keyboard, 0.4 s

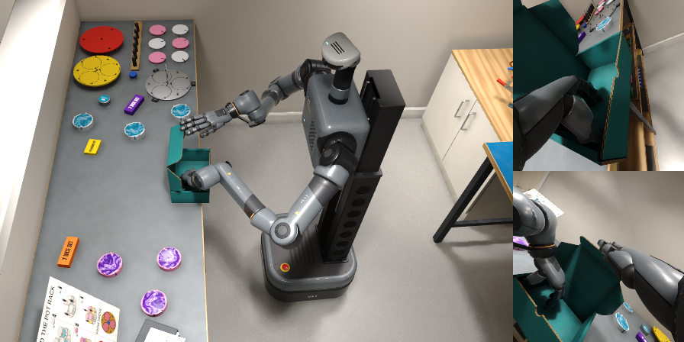R -128 1363 1218, -50 83 -26, -73 -56 -38, 28, tips 59 103 74, 33 142 96, 6 153 101, -22 144 97. L -158 1539 1108, -1 100 0, 62 0 -78, 58, tips 16 -8 123, 27 -82 124, 6 -83 124, -16 -84 121. Base. Camera 2408, 4 79 62, 100 -5 0

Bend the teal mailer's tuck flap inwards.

R> x1 L> a6 r22 w10 i1 q9 j2 thumb 0 2 0 index 0 -1 0 middle 0 -1 0 ring 0 -1 0
